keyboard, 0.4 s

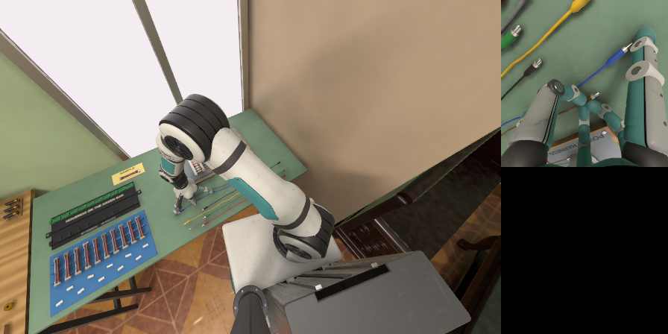R -289 829 328, 5 100 -4, -55 6 83, 4, tips 0 -9 133, 103 -34 138, 6 9 134, -7 8 134, -99 -32 140. Base. Camera 832, 0 85 52, 100 0 0

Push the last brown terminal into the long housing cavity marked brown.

> z14 thumb 0 -13 4 index 13 -4 -12 middle 6 10 3 ring -6 9 2 little -13 -5 -11
